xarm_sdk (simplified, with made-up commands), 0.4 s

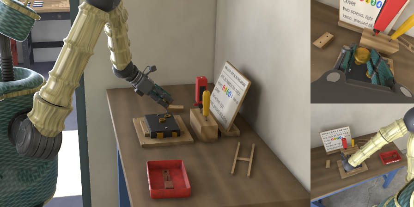R 673 -68 124, 70 -29 -65, -37 -93 1, 41. Base. Camera -382 -1690 852, 49 79 -36, 85 -53 0
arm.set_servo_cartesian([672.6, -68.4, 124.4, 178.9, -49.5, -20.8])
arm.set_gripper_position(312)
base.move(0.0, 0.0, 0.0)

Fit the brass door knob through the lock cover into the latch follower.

arm.set_servo_cartesian([675.0, -68.6, 123.3, 179.5, -50.2, -22.0])
arm.set_gripper_position(240)
